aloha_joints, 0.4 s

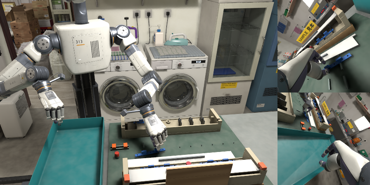R joints 21 56 -19 135 45 -82 23, 466 -254 166, 12 -12 -99, 92 39 6, 4, tips 15 33 124, 16 60 126, 6 44 74, -10 40 66, -22 39 60. L joints 43 17 -46 82 7 -68 35, 689 113 50, 19 14 -97, -98 12 -17, 8, tips 15 -31 124, 15 -63 126, 7 -43 74, -10 -40 66, -22 -39 59. Torso joints 778. Camera 1311 -283 717, -79 39 -47, 45 89 -1
[0.752, 0.295, -0.799, 1.429, 0.130, -1.193, 0.604, 0.08, 0.015, -0.031, 0.124, 0.015, -0.063, 0.126, 0.007, -0.043, 0.074, -0.010, -0.040, 0.066, -0.022, -0.039, 0.059, 0.373, 0.985, -0.339, 2.349, 0.780, -1.430, 0.396, 0.04, 0.015, 0.033, 0.124, 0.016, 0.060, 0.126, 0.006, 0.044, 0.074, -0.010, 0.040, 0.066, -0.022, 0.039, 0.060, 0.778]

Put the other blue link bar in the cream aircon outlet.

[0.740, 0.291, -0.803, 1.413, 0.118, -1.169, 0.610, 0.08, 0.014, -0.030, 0.124, 0.015, -0.064, 0.125, 0.007, -0.043, 0.074, -0.010, -0.040, 0.066, -0.021, -0.039, 0.059, 0.373, 0.985, -0.338, 2.349, 0.780, -1.430, 0.396, 0.04, 0.015, 0.032, 0.124, 0.015, 0.060, 0.125, 0.006, 0.044, 0.074, -0.010, 0.040, 0.065, -0.021, 0.039, 0.059, 0.778]
